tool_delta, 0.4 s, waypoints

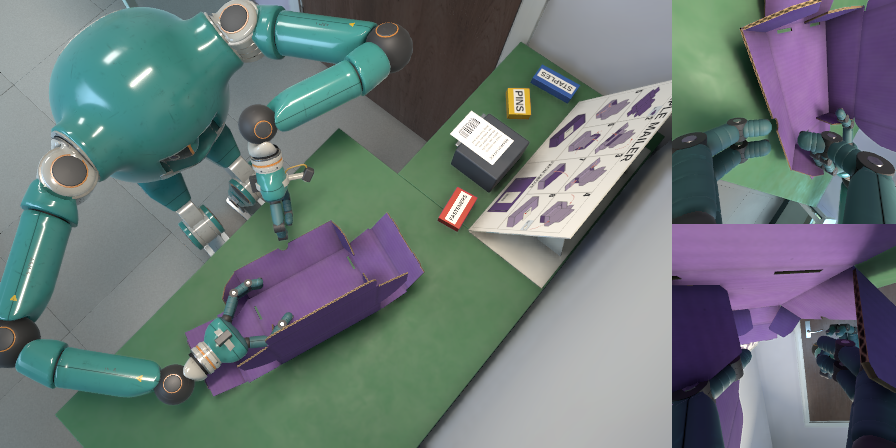R -172 1087 210, 72 16 68, -68 -7 73, 72, tips 0 -45 145, 12 44 146, -12 44 146. L -148 1073 354, 13 77 -63, 9 -64 -76, 25, tips 0 22 128, 12 -20 130, -12 -20 129. Base. Camera 1159, -4 95 32, 100 4 0

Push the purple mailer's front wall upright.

R506501501499499503499t500500500i500499500m500500500 L449496539506512467495t500496500i500502499m500503500 B500500500
